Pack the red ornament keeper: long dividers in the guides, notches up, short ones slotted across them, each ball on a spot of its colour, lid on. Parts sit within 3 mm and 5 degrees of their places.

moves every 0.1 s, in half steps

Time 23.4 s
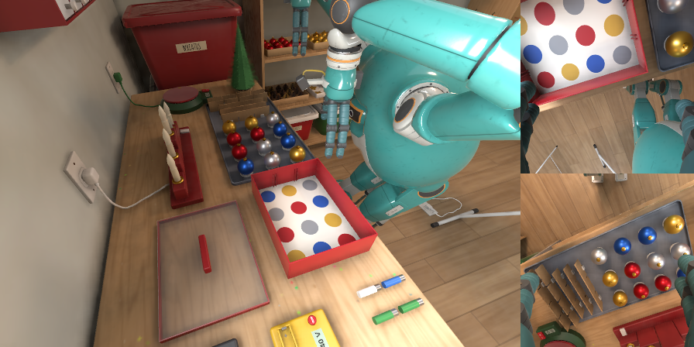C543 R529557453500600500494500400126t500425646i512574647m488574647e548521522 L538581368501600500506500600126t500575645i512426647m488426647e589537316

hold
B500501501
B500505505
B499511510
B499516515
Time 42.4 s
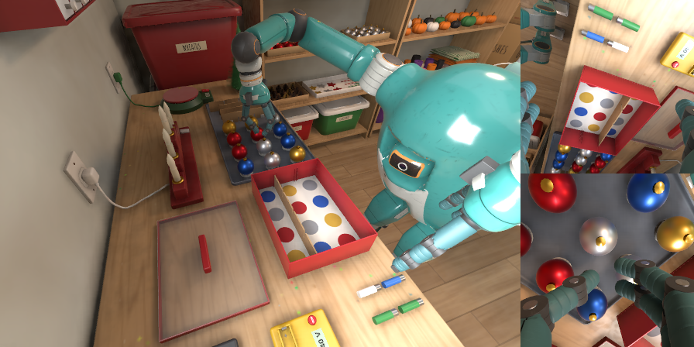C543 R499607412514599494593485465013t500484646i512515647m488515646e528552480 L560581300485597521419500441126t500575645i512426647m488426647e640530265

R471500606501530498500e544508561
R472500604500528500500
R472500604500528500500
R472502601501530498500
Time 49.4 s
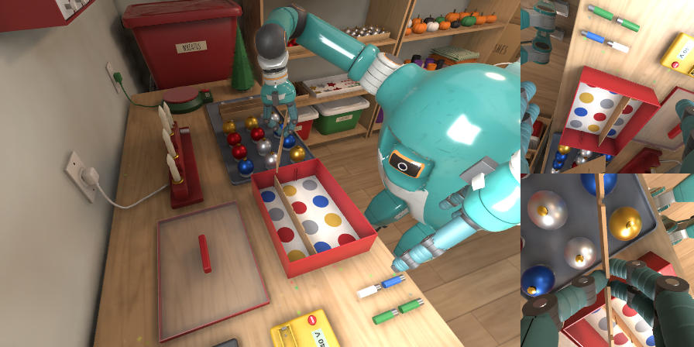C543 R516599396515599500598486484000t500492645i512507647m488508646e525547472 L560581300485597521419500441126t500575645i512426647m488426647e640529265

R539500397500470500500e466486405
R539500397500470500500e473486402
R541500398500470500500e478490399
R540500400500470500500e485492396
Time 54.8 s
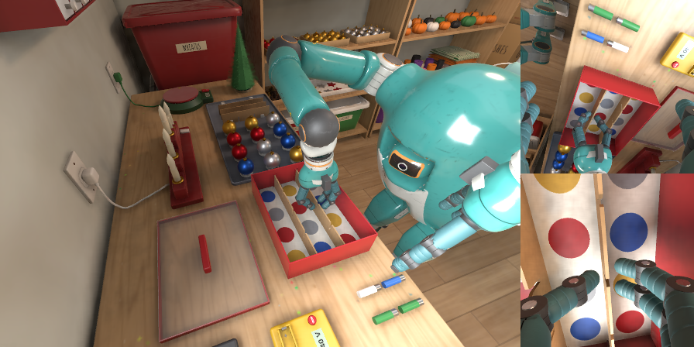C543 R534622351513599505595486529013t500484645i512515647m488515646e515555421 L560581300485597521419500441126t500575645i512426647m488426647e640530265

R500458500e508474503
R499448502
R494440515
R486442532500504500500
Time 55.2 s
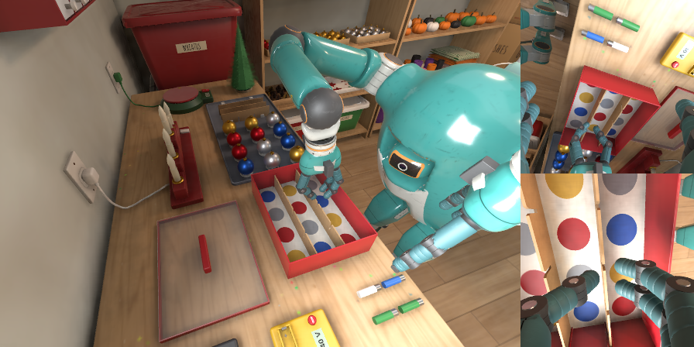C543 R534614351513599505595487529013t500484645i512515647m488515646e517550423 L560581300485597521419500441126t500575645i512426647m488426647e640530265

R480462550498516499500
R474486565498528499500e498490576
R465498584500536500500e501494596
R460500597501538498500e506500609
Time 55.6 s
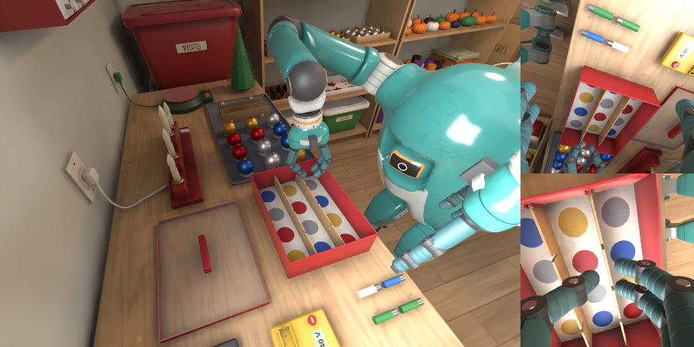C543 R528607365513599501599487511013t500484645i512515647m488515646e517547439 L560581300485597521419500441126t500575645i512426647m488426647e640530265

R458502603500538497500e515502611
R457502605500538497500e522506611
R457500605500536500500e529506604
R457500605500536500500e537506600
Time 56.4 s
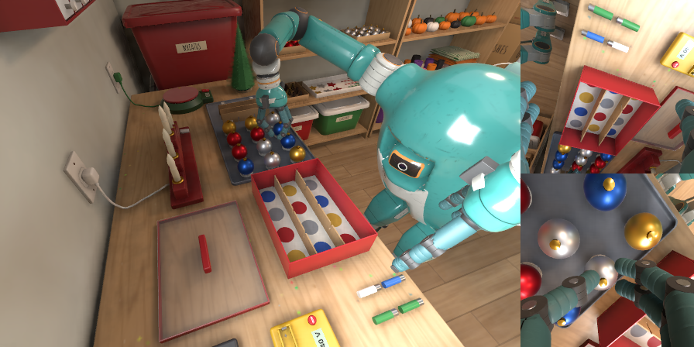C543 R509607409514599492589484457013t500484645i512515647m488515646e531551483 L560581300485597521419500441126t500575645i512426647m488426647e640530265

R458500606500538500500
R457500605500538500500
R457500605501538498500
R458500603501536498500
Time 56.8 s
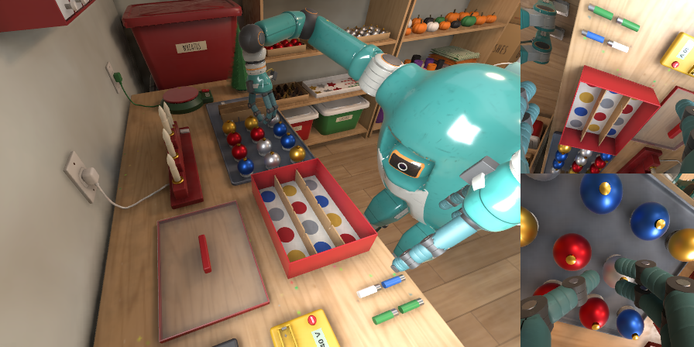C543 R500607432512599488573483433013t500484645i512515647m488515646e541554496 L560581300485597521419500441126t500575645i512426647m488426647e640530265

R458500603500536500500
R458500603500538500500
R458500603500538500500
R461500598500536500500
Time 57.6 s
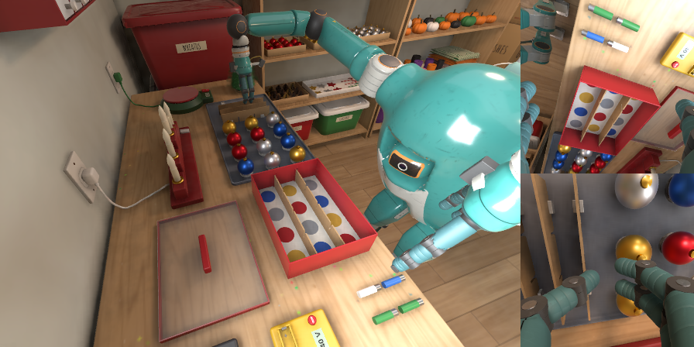C543 R485609468506598483531482407013t500484645i512515647m488515646e551557504 L560581300485597521419500441126t500575645i512426647m488426647e640530265

R488542529502502501500
R495534514
R499518502
hold
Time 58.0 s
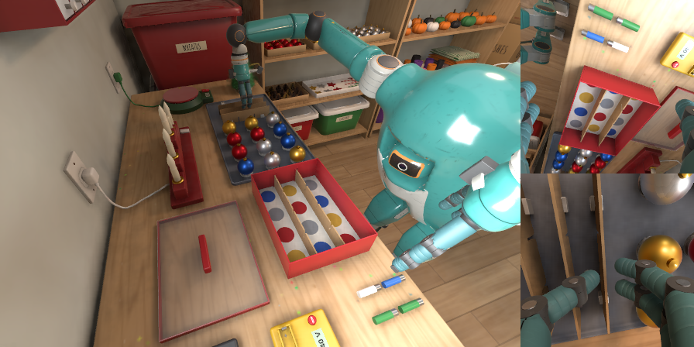C543 R483616472506598483530482406013t500484645i512515647m488515646e551558504 L560581300485597521419500441126t500575645i512426647m488426647e640530265

R500502500
hold
R500500500
hold
R501506498
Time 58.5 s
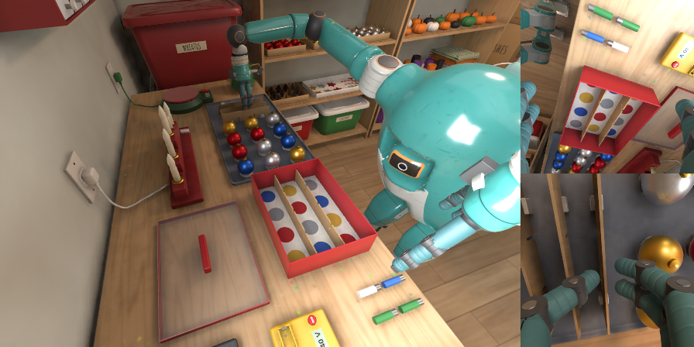C543 R483616472506598483530482406013t500484645i512515647m488515646e551558504 L560581300485597521419500441126t500575645i512426647m488426647e640530265

R501516498
R501522498
R501522498
R500520500
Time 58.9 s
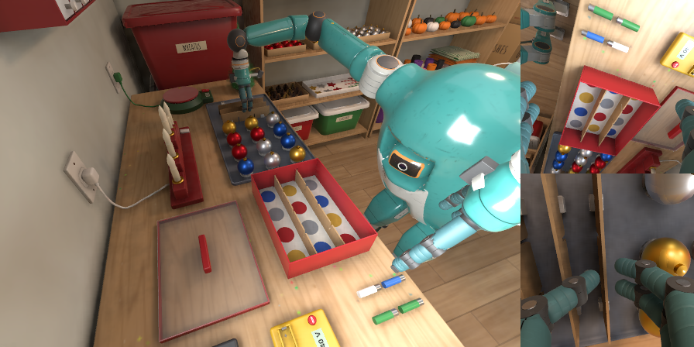C543 R483620472506598483530482406013t500484645i512515647m488515646e551558504 L560581300485597521419500441126t500575645i512426647m488426647e640530265

R500518500
R500514500
hold
hold
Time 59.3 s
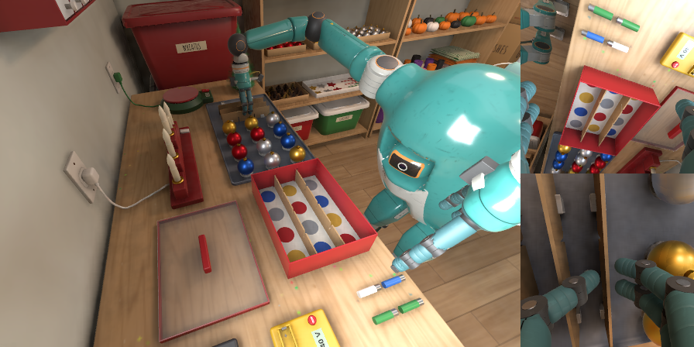C543 R483623472506598483530482406013t500484645i512515647m488515646e551559504 L560581300485597521419500441126t500575645i512426647m488426647e640530265

hold
Rt500505500i500495500m500495500
hold
Rt500505500i500495500m500495500
Rt500505500i500494500m500495500
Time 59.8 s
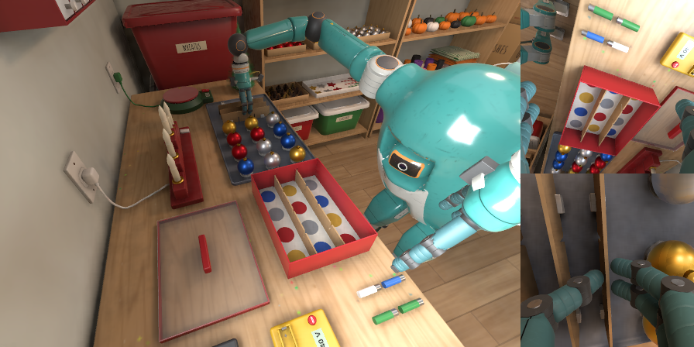C543 R483623472506598483530482406005t500489645i512511647m488510647e551559504 L560581300485597521419500441126t500575645i512426647m488426647e640530265

Rt500505500i500495500m500495500
Rt500505500i500494500m500495500
Rt500503499i500497499m500498499
Rt500507496i500494497m500495497
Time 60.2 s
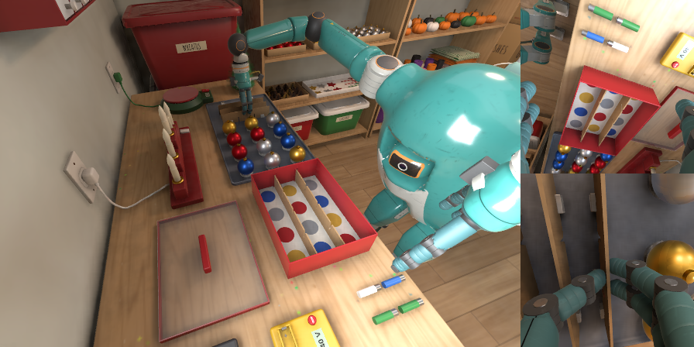C543 R483623472506598483530482406000t500491646i512508648m488508647e551559504 L560581300485597521419500441126t500575645i512426647m488426647e640530265

Rt500512493i500491495m500491495
Ri500491495
R500494500t500513494i500490495m500490496
R500482500
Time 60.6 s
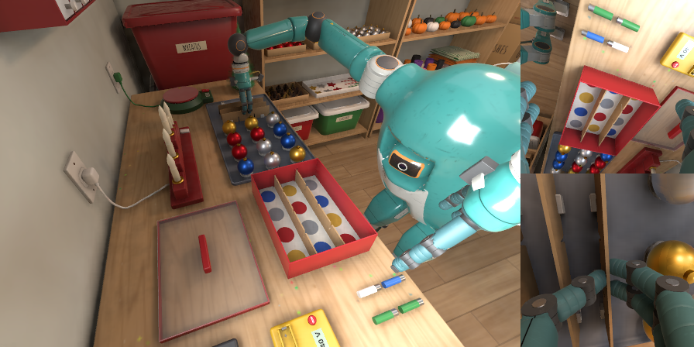C543 R483622472506598483530482406000t500492645i512507646m488507646e551559504 L560581300485597521419500441126t500575645i512426647m488426647e640530265

R500472500
R500468500
R500456500
R501438498
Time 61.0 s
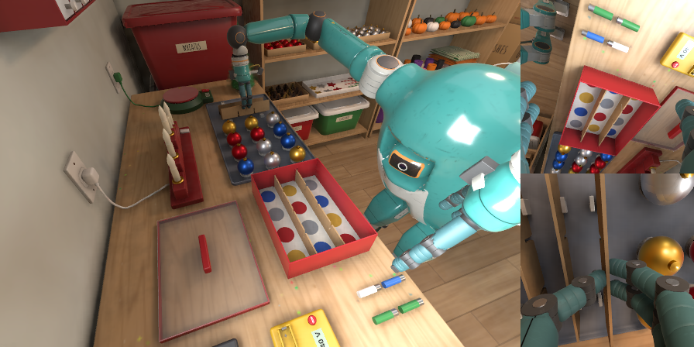C543 R483615472505598483531482406000t500492645i512507646m488507646e552558504 L560581300485597521419500441126t500575645i512426647m488426647e640530265

R506428485
R513424460
R520442433
R529470412501500498500
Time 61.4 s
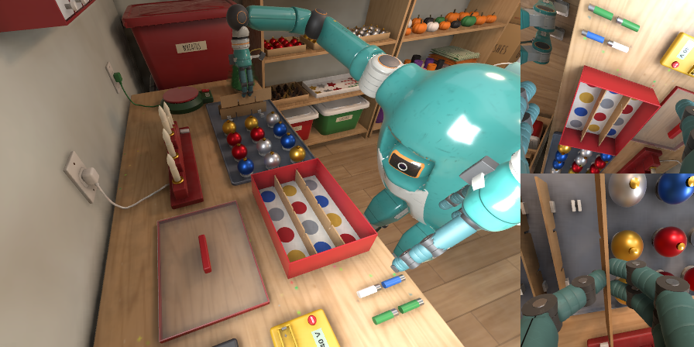C543 R485601466505598483530483406000t500492645i512507646m488507646e551556503 L560581300485597521419500441126t500575645i512426647m488426647e640529265

R534492398
R535500396501500498500
R536502395e474490478
R533500395
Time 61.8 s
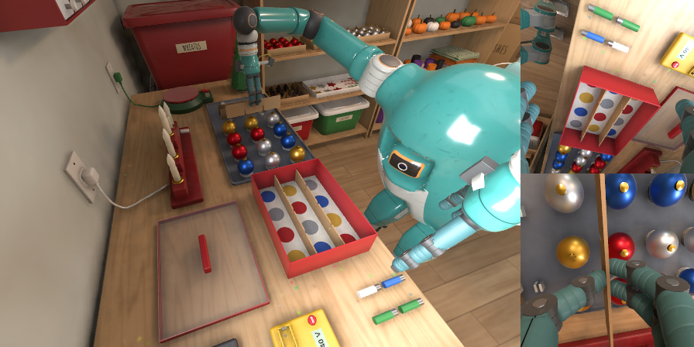C543 R493599445506599485530484406000t500492645i512507646m488507646e546555500 L560581300485597521419500441126t500575645i512426647m488426647e640530265

R533498395
R536500395
R536500395501500498500
R535500396
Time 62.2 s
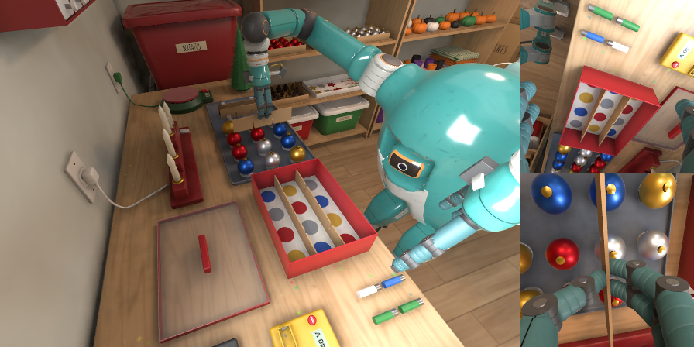C543 R501599420506599486530485406000t500492645i512507646m488507646e537553491 L560581300485597521419500441126t500575645i512426647m488426647e640530265

R535500394e453486440
R535500396e455484434
R536500395e455484424
R535500396500500497500e457486418
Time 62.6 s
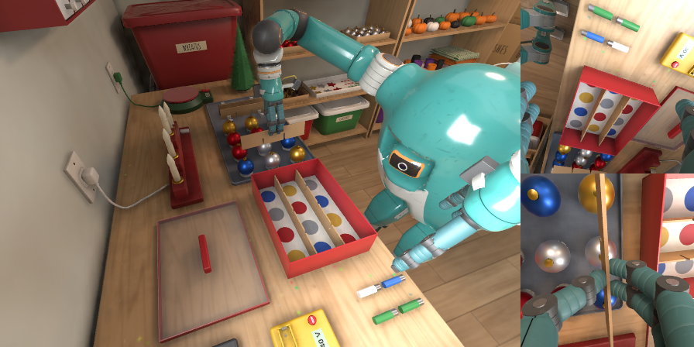C543 R509599398507599487530485406000t500492645i512507646m488507646e527550477 L560581300485597521419500441126t500575645i512426647m488426647e640529265

R536500395e459490412
R535498396500500500500e465488409
R535500396e472486407
R535500396500500500500e479486402
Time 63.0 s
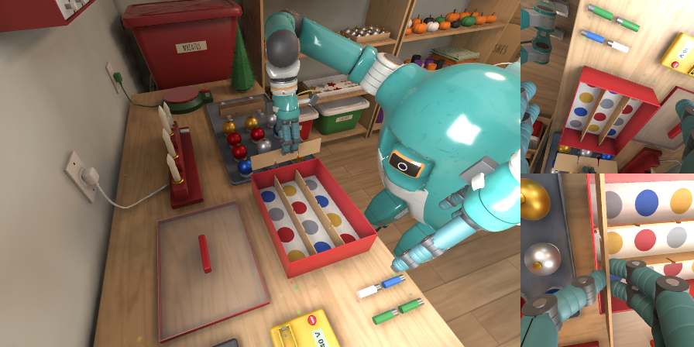C543 R517599375507599488530486406000t500492645i512507646m488507646e519548457 L560581300485597521419500441126t500575645i512426647m488426647e640529265

R536500395e484490398
R535500396e492490397
R535498396498500499500e499492397
R535500396e505496396
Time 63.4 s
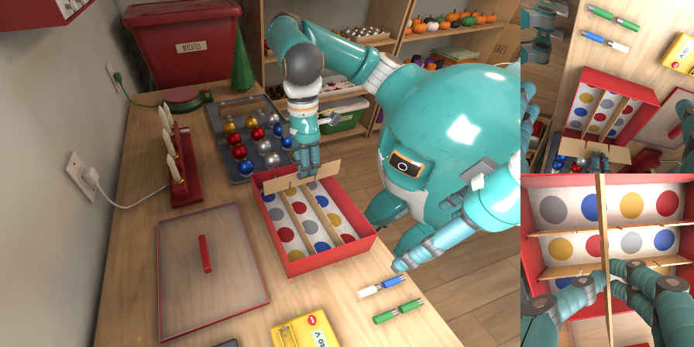C543 R524600356508599488530486406000t500492645i512507646m488507646e517545435 L560581300485597521419500441126t500575645i512426647m488426647e640530265

R534500401500500500500e512496397
R531500408e517498403
R524508431500500500500e515504434
R514516461
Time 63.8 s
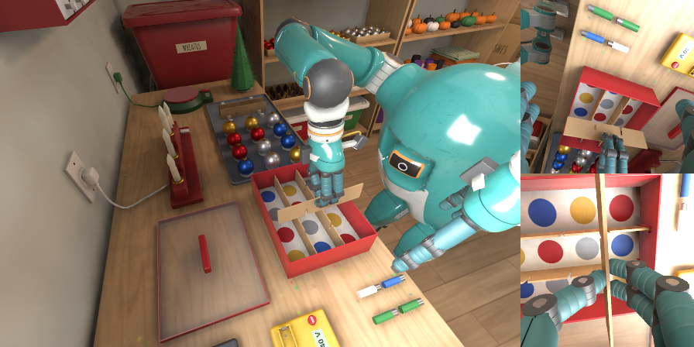C543 R531600335508599489530487405000t500492645i512507646m488507646e520545415 L560581300485597521419500441126t500575645i512426647m488426647e640529265

R505518484
hold
hold
hold
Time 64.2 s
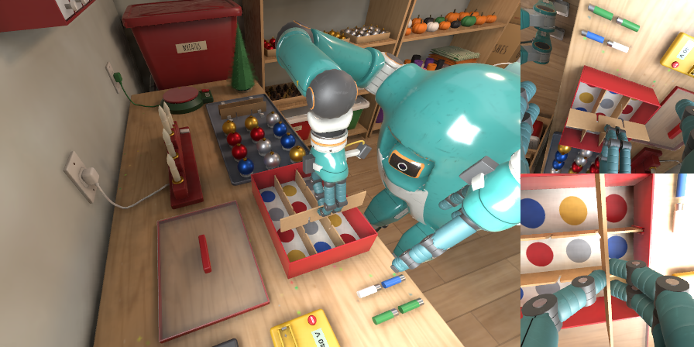C543 R532602332508599489530487405000t500492645i512507646m488507646e521546413 L560581300485597521419500441126t500575645i512426647m488426647e640530265

hold
R499508502
R498514503499500502500
R498516503
R499514502
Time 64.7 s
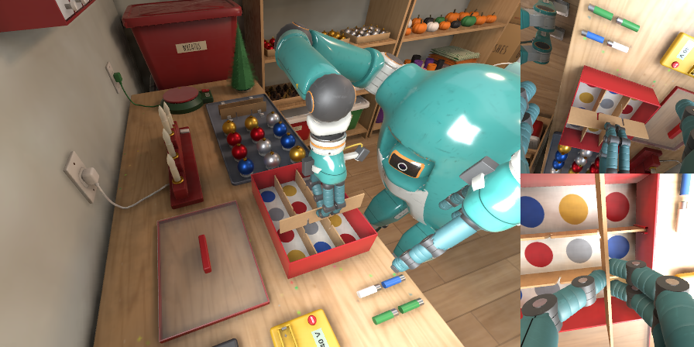C543 R532605332508599488530487406000t500492645i512507646m488507646e520547414 L560581300485597521419500441126t500575645i512426647m488426647e640530265

R496512499
R494510498
R496510499
R500512500499500502500
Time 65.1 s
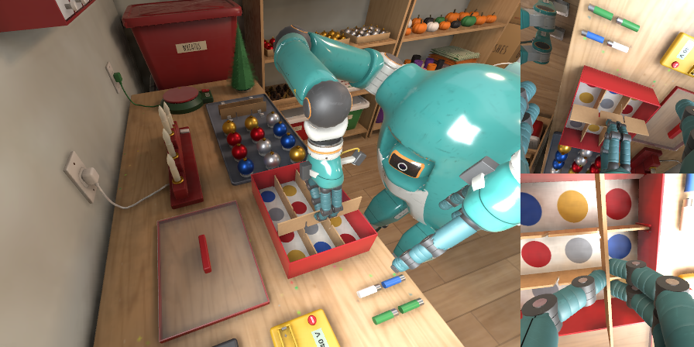C543 R531607332508599488530486406000t500492645i512507646m488507646e519549414 L560581300485597521419500441126t500575645i512426647m488426647e640530265

R503512500496500505500
R504512501498500506500
R503512502498500506500
R502512501
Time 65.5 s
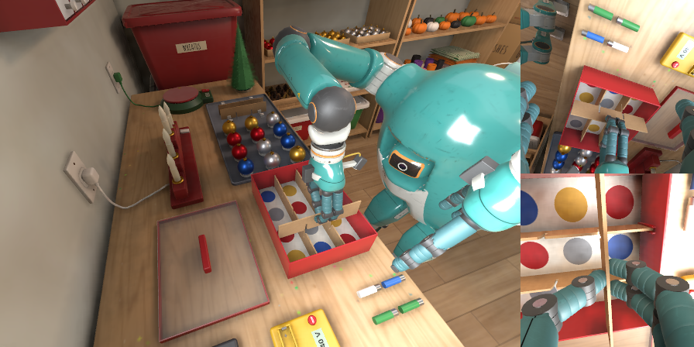C543 R532610332504599487530486406000t500492645i512507646m488507646e519549415 L560581300485597521419500441126t500575645i512426647m488426647e640530265

R500508500
hold
hold
R500504500
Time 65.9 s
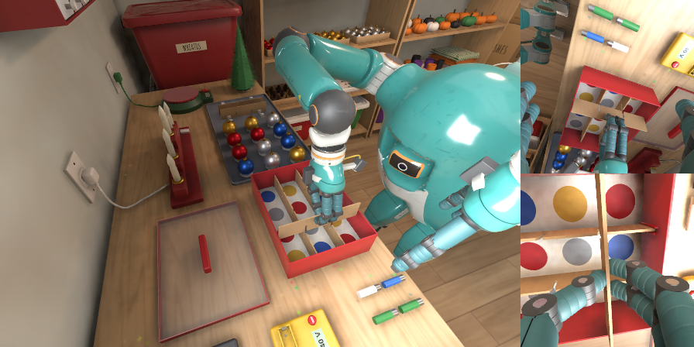C543 R532611332504599486530486406000t500492645i512507646m488507646e519550415 L560581300485597521419500441126t500575645i512426647m488426647e640530265

R500508500502502501500
R500512500
R501516498
R500524500
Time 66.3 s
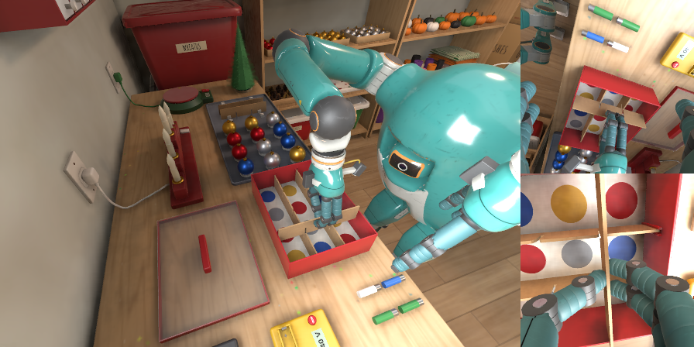C543 R532614332503599487530487405000t500492645i512507646m488507646e519551414 L560581300485597521419500441126t500575645i512426647m488426647e640530265

R500532500e497508500
R500536500
R500536500
R500532500
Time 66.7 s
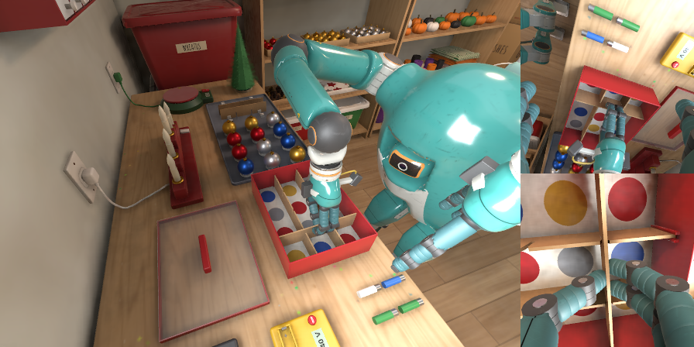C543 R532621332503599487530487405000t500492645i512507646m488507646e518553413 L560581300485597521419500441126t500575645i512426647m488426647e640529265

R500522500499500502500
R502512501
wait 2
Rt500509496i500493498m500492497
Rt500503499i500498499m500497499
Rt500499500i500501500m500501500
